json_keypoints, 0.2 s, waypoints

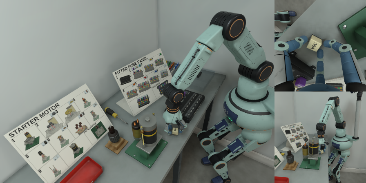R 452 128 34, -1 -1 -100, 93 -37 0, 36, tips 0 -43 146, 15 9 147, -15 8 147. Base. Camera 651 717 774, -5 -80 -60, -99 14 -10
{"arm": {"points": [452.5, 128.6, 154.2, 425.9, 138.2, 34.3, 477.7, 117.5, 34.1], "thumb": [0.0, -43.0, 146.2], "index": [15.0, 8.9, 146.8], "middle": [-14.9, 8.4, 146.6]}, "base": [0.0, 0.0, 0.000]}

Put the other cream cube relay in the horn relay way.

{"arm": {"points": [452.5, 128.5, 154.4, 430.3, 136.5, 34.5, 473.4, 119.2, 34.3], "thumb": [0.0, -39.0, 146.2], "index": [10.0, 5.9, 146.8], "middle": [-10.9, 6.4, 146.6]}, "base": [0.0, -0.2, 0.000]}
